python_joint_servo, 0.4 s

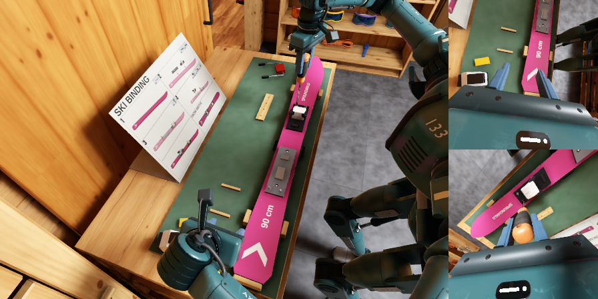R joints 107 55 -85 108 -74 105 -100, 413 -242 216, -1 0 -100, 41 91 0, 33. L joints 80 68 -68 86 -58 91 -71, 462 316 168, -2 -62 -79, -100 4 0, 56. Torso joints 360. Base. Camera 338 536 745, 28 -57 -77, -93 -36 -7
right.servo_j([1.870, 0.952, -1.491, 1.883, -1.291, 1.827, -1.742])
right.gripper.move(0.033)
left.servo_j([1.388, 1.193, -1.180, 1.509, -1.014, 1.588, -1.236])
left.gripper.move(0.056)
torso.move(0.360)
base.move(0.000, 0.000, 0.000)

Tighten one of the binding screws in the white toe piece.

right.servo_j([1.877, 0.958, -1.508, 1.885, -1.291, 1.809, -1.255])
right.gripper.move(0.000)
left.servo_j([1.389, 1.191, -1.180, 1.508, -1.014, 1.588, -1.235])
